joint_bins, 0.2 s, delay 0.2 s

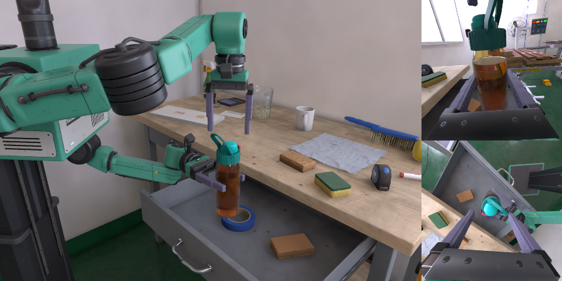R joints 100 8 -81 85 99 -101 -3, 459 50 385, 0 0 -100, -99 15 0, 80. L joints -21 -8 2 100 -84 44 -107, 468 44 235, 77 -64 0, -64 -77 0, 65. Torso joints 834. Camera 479 -656 648, -8 92 -39, 100 9 -1

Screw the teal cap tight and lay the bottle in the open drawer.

125 131 124 134 125 134 49 255 128 128 128 128 128 128 128 174 128
